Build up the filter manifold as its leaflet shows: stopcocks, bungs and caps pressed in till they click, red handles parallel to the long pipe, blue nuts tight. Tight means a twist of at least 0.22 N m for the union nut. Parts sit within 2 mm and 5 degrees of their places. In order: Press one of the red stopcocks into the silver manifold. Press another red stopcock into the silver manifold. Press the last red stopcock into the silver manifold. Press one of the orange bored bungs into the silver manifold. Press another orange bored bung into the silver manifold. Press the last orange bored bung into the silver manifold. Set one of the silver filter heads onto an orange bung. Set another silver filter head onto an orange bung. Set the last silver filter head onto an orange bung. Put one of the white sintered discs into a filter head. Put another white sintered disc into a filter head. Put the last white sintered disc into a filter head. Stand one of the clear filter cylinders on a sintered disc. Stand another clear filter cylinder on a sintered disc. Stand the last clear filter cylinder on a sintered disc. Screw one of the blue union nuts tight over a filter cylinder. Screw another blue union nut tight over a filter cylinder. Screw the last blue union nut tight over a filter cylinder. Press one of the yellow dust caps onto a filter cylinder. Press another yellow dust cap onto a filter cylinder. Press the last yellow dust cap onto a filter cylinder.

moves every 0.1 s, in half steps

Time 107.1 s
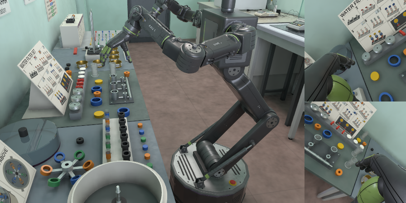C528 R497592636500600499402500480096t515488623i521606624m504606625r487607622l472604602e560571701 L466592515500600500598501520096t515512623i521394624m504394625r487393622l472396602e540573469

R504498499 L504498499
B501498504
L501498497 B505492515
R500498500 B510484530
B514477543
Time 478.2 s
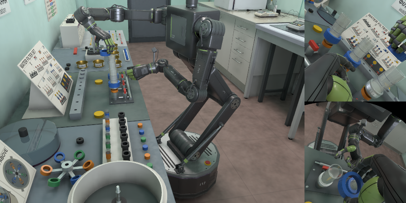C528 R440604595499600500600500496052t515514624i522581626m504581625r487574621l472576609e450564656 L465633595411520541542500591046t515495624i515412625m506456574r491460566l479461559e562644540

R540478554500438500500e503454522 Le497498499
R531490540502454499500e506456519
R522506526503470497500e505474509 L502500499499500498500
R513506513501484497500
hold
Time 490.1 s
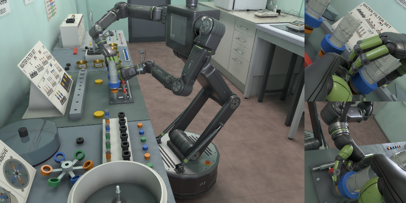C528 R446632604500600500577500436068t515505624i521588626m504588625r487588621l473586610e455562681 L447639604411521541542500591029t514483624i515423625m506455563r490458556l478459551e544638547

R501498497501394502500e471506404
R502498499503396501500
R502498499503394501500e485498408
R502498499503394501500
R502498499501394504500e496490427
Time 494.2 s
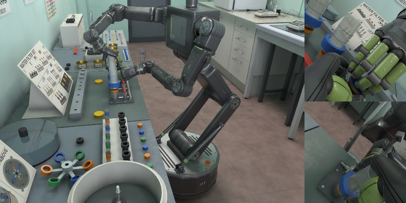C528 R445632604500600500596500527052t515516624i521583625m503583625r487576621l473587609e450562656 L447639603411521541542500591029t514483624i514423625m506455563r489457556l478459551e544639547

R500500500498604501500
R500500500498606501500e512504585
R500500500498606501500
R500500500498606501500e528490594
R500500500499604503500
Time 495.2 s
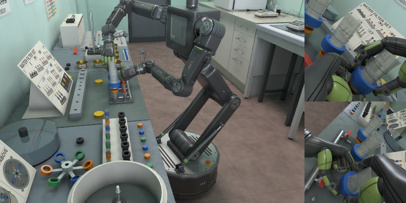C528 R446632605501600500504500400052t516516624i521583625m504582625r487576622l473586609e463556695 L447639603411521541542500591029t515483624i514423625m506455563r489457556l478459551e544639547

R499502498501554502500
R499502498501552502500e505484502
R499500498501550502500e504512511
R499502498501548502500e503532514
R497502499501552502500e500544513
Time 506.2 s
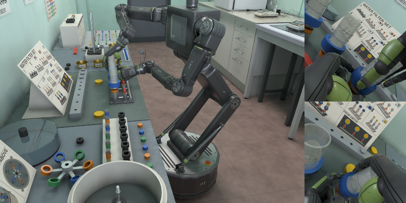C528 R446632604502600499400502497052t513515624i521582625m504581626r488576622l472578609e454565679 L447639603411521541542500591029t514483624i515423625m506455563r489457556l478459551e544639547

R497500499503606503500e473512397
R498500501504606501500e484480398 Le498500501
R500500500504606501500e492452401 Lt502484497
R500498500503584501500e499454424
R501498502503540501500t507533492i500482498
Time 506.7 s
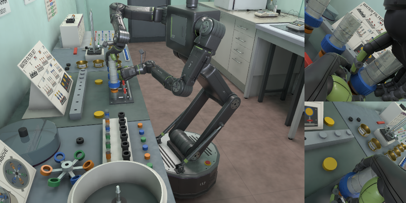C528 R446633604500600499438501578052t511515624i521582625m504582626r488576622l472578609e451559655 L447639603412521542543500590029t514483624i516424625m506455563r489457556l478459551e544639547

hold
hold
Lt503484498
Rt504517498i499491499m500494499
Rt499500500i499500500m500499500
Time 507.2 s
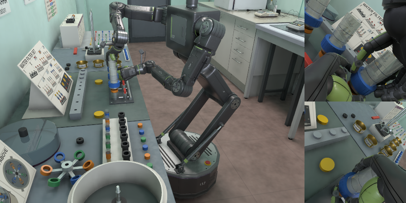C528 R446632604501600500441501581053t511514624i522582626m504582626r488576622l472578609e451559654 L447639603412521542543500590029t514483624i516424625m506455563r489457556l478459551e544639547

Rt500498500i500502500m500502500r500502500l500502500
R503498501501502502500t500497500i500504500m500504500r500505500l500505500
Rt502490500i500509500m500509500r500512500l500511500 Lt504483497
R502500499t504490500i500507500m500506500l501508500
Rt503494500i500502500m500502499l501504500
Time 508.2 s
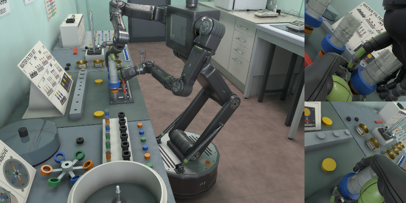C528 R446633604500600500431500572068t515505624i521589626m504588625r487588622l473587610e451556653 L447639603411521541542500591029t515483624i516424625m506455563r489457556l478459551e544638547

R503498503500408500500
R503498503500400500500
R503498501500400500500
R502498499500398500500e522490594
R503498501500398500500e530504606
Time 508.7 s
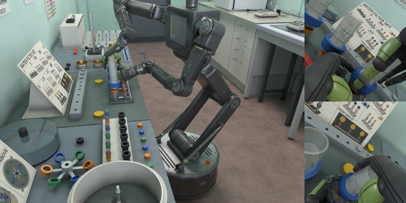C528 R446633604501600500401501485068t515505624i522589626m504588625r487588622l473587610e454552674 L447639603411521541542500591029t515483624i515424625m506455563r489457556l478459551e544639547

R503498501500398500500e538526616
R501498502500404500500
R501498502500412500500
R500498500500418500500
R500500500498434501500e515480518
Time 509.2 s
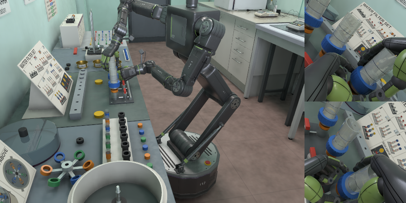C528 R446632605500600501447501415068t515505624i522589626m504588625r487588622l473587610e463554695 L447639603411521541542500591029t515483624i515423625m506455563r489457556l478459551e544639547

R500498500498448501500
R500498500500454500500
R500500500500454500500e499490492
R500498500500452500500e499520504
R500498500500450500500e498544511
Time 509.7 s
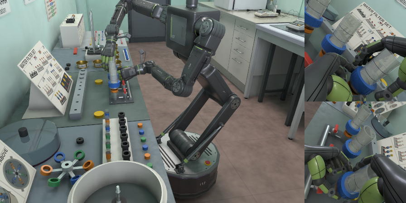C528 R446632605500600500489500401068t515505624i522589626m504588625r487588622l473587610e464551695 L447639603411521541542500591029t515483624i515423625m506455563r489457556l478459551e544639547

R501498502500450500500
R503498501501448502500
R504500499501436502500
R504500499500418500500
R502500499500406500500
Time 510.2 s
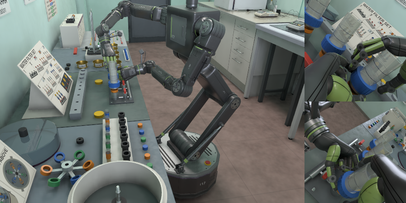C528 R445632605500600500550500414068t515505624i522589626m504588625r487588622l473587610e460561691 L447639603411521541542500591029t515483624i515423625m506455563r489457556l478459551e544639547

R501500497500400500500e463518424 Lt504484498i501518497
R501500497503400501500
R502500499501398502500e471502410
R502498499501398502500
R502496499503398501500
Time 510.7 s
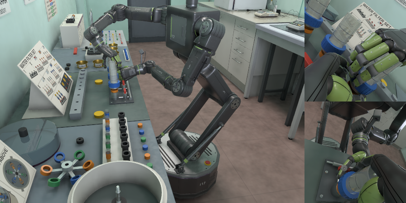C528 R445632604500600499600499491068t515505624i522589626m504588625r487588622l473587610e452564669 L447639603411521541542500591029t515483625i515423625m506455563r489457556l478459551e544639547

R502498499503398501500e488498415
R502500499503398503500 Le499498503
R499498498501398504500e498484433
R502498499501398502500
R500496500501420502500
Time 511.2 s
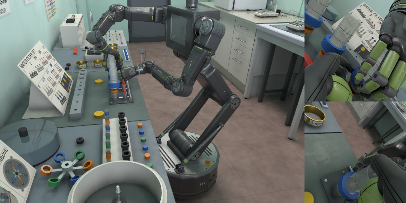C528 R446632604501600499565500576068t515505624i522589626m504588625r487588622l473587610e450562651 L447639603411521541542500591029t515483625i515423625m506455563r489457556l478459551e544639547

R502498499503462501500
hold
R500498500501500502500
hold
Rt500506500i499497499m500495500r500495500l499499499
Rl499499499
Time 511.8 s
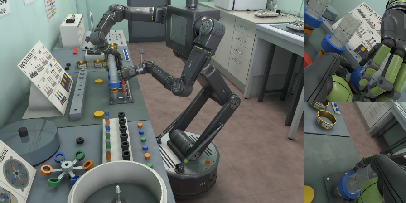C528 R445632604500600500558500582066t515506624i521588626m504587625r488587622l473586610e450562649 L447639603411521541542500591029t515483625i515423625m506455563r489457556l478459551e544639547

Rt500506500i500496500m500495500r500495500l499500499
Rt500505500i500494500m500495500r500495500l499503498
Rt500505500i500494500m500499500r500495500l499503498
Ri500499500m500501500r500495500l499507498
Rt501518498i500491500m500495499
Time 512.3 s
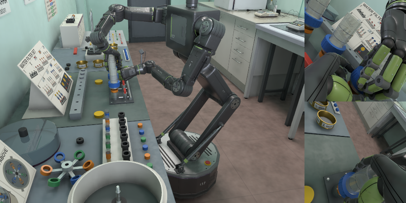C528 R445632604500600500558500582056t515513624i521583625m504583625r488579622l473583611e450562649 L447639603411521541542500591029t515483625i515423625m506455563r489457556l478459551e544639547

Rt503536491i499481498m500489498r500499500l499506499
Rt505549481i499471494m501483496l500502499
Rt505548482 Lt502484497
Rt505548481i499469493m501481496r500497500l500499500
Rl500498500
Rr500498500
hold
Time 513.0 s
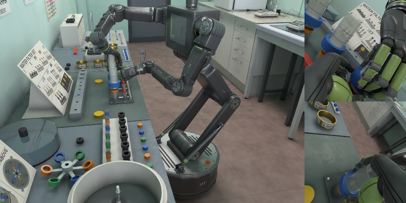C528 R445632604500600500558500581051t516517624i522583626m503583625r488575622l473585610e450561649 L447639603411521541542500591029t515483624i515423625m506455563r489457556l478459551e544639547

hold
Rt504548480l500498500
R503498501500522500500
R503498501500562500500e499508522
R503498501500590500500
R503498501498596501500l500499500e500504551
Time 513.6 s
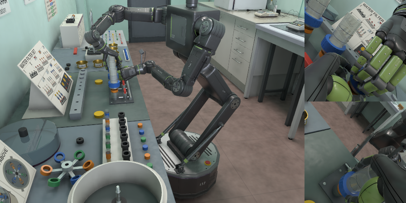C528 R445632604500600500590500544051t514517624i523583626m503583625r488575622l473583610e450563654 L447639603412521542542500591029t514483624i515423625m506455563r489457556l478459551e544639547

R503498501498598501500
R503498501500598500500
R502498499500598500500e511504576
R502500499498600501500
R502500499498600501500t508547480i497468492l500499500e523496585
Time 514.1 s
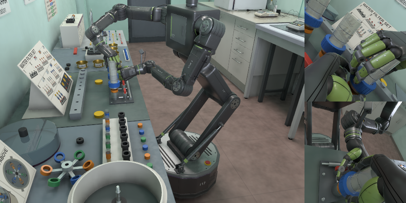C528 R445632605500600500588500453051t513517624i523583626m503583626r488575622l473582610e453564674 L447639603412521542543500591029t515482624i514423625m506455563r489457556l478459551e545638547

R502500499498598501500 Le497506503
R502500499498596501500e532486576
R502500499499598503500
R501500497499590503500
R499500498498574501500e522474533
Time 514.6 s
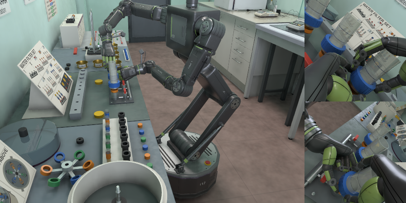C528 R446632605500600500520500402051t516517624i522583625m503582626r488575622l473581610e461560694 L447639603412521542543500591028t515482624i514423625m506455563r489457556l478459551e544639547

R499500498500562500500
R499500498500558500500
R499500498500556500500e509490514
R499500498501554502500e506516513
R499500498501554502500e505534513
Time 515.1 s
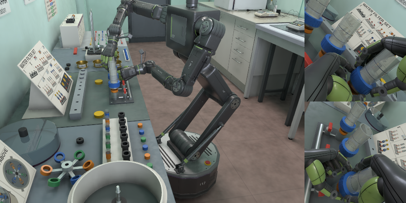C528 R446632605501600501468501405051t515517624i521582625m503582626r488575622l473581610e464556697 L447639603412521542543500590028t515482624i514423625m506455563r489457556l478459551e544639547

R497500499501560502500e501550508
R497502499501572502500e494556500
R496500499499576503500
R496498499499550503500
hold
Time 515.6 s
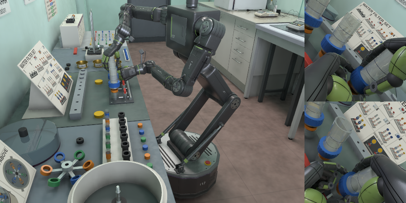C528 R447632604501600499425500434051t515517624i521582625m503582626r488575622l473581610e463566697 L447639603412521542543500590028t514482624i515423625m506455563r489457556l478459551e544639547

R494500500501504504500
hold
R496498499
Rt504538488i498476496m502486497l500499500 Lt502489499i501515498
Rt501514498i499492499m501495499 Lt501496500i501505500
Rt500499500i500501500m500501500r500501500l500501500 Lt500501500i500499500
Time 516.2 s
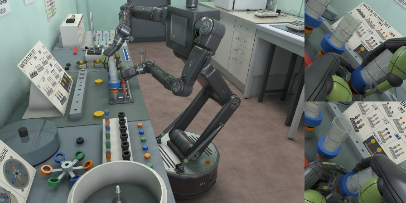C528 R446632605501600499424500435052t515515624i521583625m503582626r488575622l473580610e463566696 L447639604412521542543500590030t514483624i515422626m506455563r489457556l478459551e544639547

Rt500497500i500503500m500503500r500504500l500503500 Lt500503500i500497500
Rt500496500i500505500m500505500r500506500l501504501 Lt500505500i500495500
Rt500487500i500511500m500511500r500512500l500507499 Lt501507500i500495500m500501505r500502504l500501502
Ri500507500m501506500l500504500 Lt501505500m500501506r500501504l501502505
Rt500494500i499500500m501500500l500504499 Li500499500m500500506r500502507l500501504
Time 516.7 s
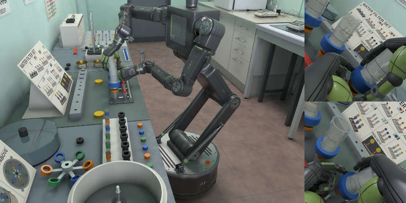C528 R446632605500600500424499435075t515502624i521593625m504592626r488587622l473587610e463566696 L447639604411521542542500591039t515490624i515416626m506456568r490459559l478460554e544639547

Rt500501500i500495500 Li500501500m500500506
Rt500504500i500496500 Lm500500505r500500504l500500502
Lm500501504r500500502
R504496499 Lm500500502r500500502
R504492499 Lt500499500l501500502
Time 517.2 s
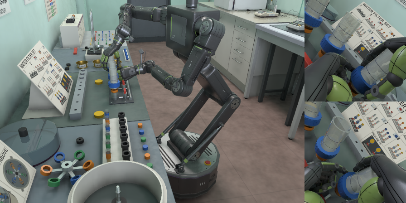C528 R446632605500600500424500435068t515505624i521588625m504588626r488588622l473590609e463566696 L447639604411521541542500591039t515490624i515417626m506457574r490460564l478460557e544639547

Lr500500502
hold
R502496499
Ll500501501
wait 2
Lt500495500i500504500
hold
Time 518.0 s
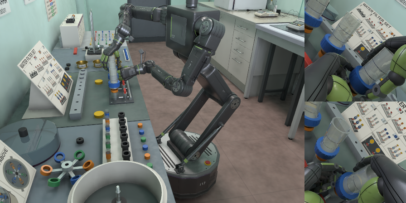C528 R446631605500600500424500435068t515505624i521588625m504588626r488588622l473590609e463566696 L447639604411521541542500591035t515488624i515418626m506456574r490460566l478461560e544639547

Li500504500
Lt500496500i500505500
Lt500495500i501506500r500500499
Lt501482497i502518497m500500498r500500497l501499498
Lt503470493i504530492m500500497
Lt503467491i504532490m500500497r500500497l501499497
Lt504465490i505535489m500500497r500500497
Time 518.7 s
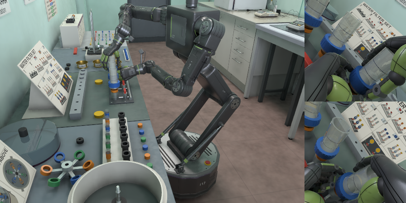C528 R446631605500600500424500435068t515505624i521588625m504588626r488588622l473590609e463566696 L447639604411521541542500591028t514483624i515423625m506456571r490460563l479460557e544639547

Lm500500497l501500498
Lm500500497r500500497l500500498
Lm500500497l500500498
hold
Lm500500497r500499497l500499498
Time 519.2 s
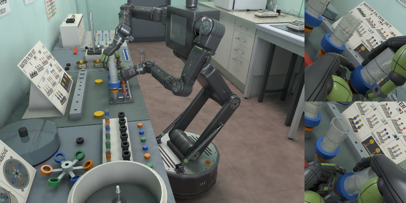C528 R446631605499600500424499435068t515505624i521588625m504588626r488588622l473590609e463566696 L447639604412521542542499591028t515482624i519423626m506456567r490460560l479460554e544639547

hold
L503494497t504466490m500500497r500499497l500499498
hold
Rt500501500
Lt505465490m500499499r500499499l500499499
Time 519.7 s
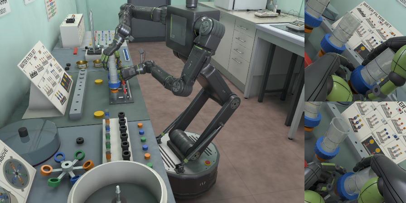C528 R446631605499600500424499435068t515506624i521588625m504588626r488588622l473590609e463566696 L447639604412521542542499591028t516483624i519424626m506456563r490459557l478459552e544639547

hold
Ri500495500m500495499r500495500l500496500
R506498498l500496500
R509498497i500495500m500495500r500495500l499497500
R509498497i500495500m500495500r500495500l499501499
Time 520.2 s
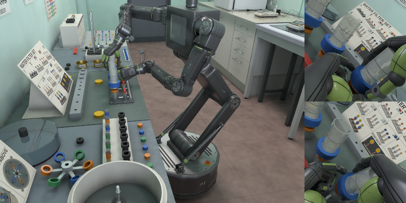C528 R447631604500600500424499435062t515506624i521583625m504583625r488583622l473583611e463566696 L447639604412521542542500591028t516483624i520424626m506455563r490458556l478458551e544639547

Ri500495500m500495500r500495500l499503498
Ri499500500m500495500r500495500l499503498 Lt506465489i500534489r500499500
Rt500507500i500498500m500499500r500496500l499508498
R504500499t501523498i500489499m500496499l499507498
R504498499502504499500t503540491i500479496m500490497l499505499
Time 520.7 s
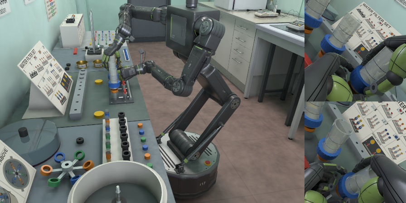C528 R447631604500600500424500435053t515513624i522582626m504581625r488577622l473588609e462566696 L447638603411521541542500591028t517483624i517424625m506455563r490457556l478458551e544639547

R502498499500530500500t504548484i499472494m500485496
R499498498500556500500i498471493l500498501
R499498498500566500500t506548482i498467492m501480495r500495500l500498500
R499496498500564500500l500499500
R502498499501540502500t509548482 L504498499
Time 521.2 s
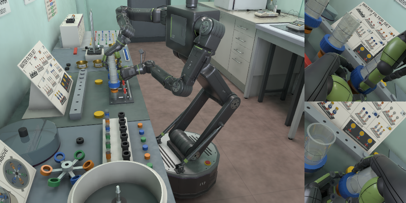C528 R447631604501600500402501479050t510515624i523580626m503581625r488573622l473584611e457568685 L446638603412521542543500590028t517482624i517423626m506455563r490457556l478458551e544639547

R503498501501514502500t511548481
Rt512549481m501480495r500493498
hold
hold
R499498498500532500500t512549480i496468491e488500466
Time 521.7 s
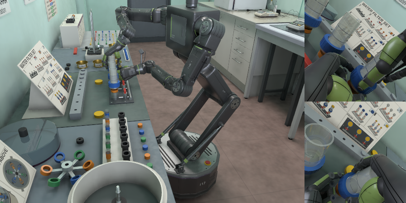C528 R446631604500600500401500483050t512515624i524580626m504580625r487570621l473584611e456569683 L447639604412521542543500590028t517482624i517423626m506455563r490457556l478458551e544639547

R499496498500558500500r501497500
R503496497501542502500
R504498499501516502500
Rt514550480r500497499
Rr500502500
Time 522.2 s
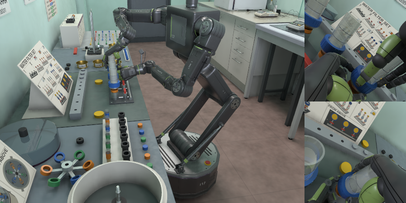C528 R446631604500600500400500507050t512515624i521581625m504580625r488569621l473584611e453570676 L447639603412521542543500590027t517481624i517423626m506455563r490457556l478458551e544639546

R504498499500506500500
R501498497500522500500t514550480r500500501
R501498497500536500500t514549480r500494499
R501496497500528500500 Lt505468490
R501496497500514500500t515549480r500502500
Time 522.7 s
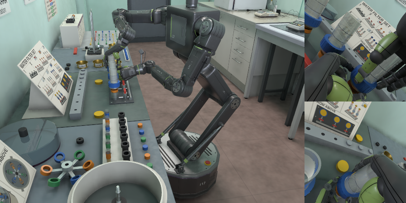C528 R446631604500600500403500524050t511515624i521580625m504579625r488567621l473584611e452571671 L447639603412521543544500590027t517480624i516422626m506455563r490457556l478458551e544639546

R502498499
hold
Rt513539489i498475495m500486497r500501500l500503499 Lt503476494i502528493
Rt505514498i499491499m500495499r500499500l500501500 Lt501492499i500510499
Rt500499500i500501500m500501500 Lt500501500i500499500
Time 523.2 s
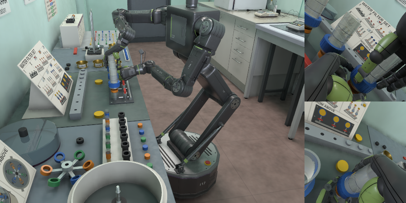C528 R446631604500600500403500525052t511514624i521581626m504580626r488570621l473584611e452571671 L447639603412521543544500590028t517481624i516421626m506455563r490457556l478458551e544639546

Rt500497500i500503500m500503500r500502500l500503499 Lt500503500i500497500
Rt500496500i500505500m500505500r500505500l500505499 Lt501505500i501496500
Rt503486499i500514499m500514499r500516501l500510497 Lt500515500i500488499m500501505r500501502l501502502
Rt503489500i500512500m500510500r500516500l500509497 Lt499516500i499487499m500501506r500502506l500501503
Rt503494500i500504500m500503500r500513500l499507497 Lt499511500i499492499m500500506r500501504l500501504
